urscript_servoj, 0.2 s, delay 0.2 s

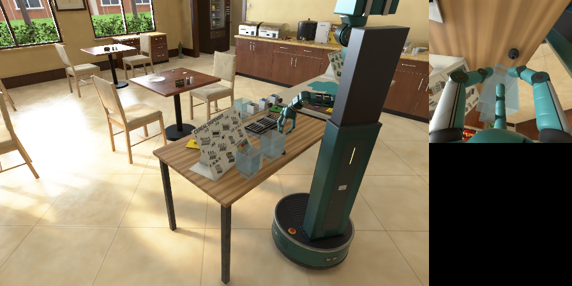R joints -73 -25 120 -25 -62 -113, 162 235 878, -13 29 -95, -95 -31 3, 32, tips 0 -24 152, 21 12 152, -21 12 152. Torso joints 798. Base. Camera -1120 879 1613, 85 -14 -51, -18 -98 -2
servoj([-1.2824, -0.4301, 2.1016, -0.4369, -1.0802, -1.9661])
rq_move(200)
set_thumb([0.000, -0.024, 0.152])
set_index([0.021, 0.012, 0.152])
set_middle([-0.021, 0.012, 0.152])
set_torso([0.798])
set_base([0.000, 0.000, 0.0000])

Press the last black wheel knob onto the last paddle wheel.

servoj([-1.5266, -0.3882, 1.9094, -0.5281, -0.9636, -2.1468])
rq_move(199)
set_thumb([0.000, -0.025, 0.152])
set_index([0.021, 0.013, 0.152])
set_base([0.000, 0.000, -0.0004])
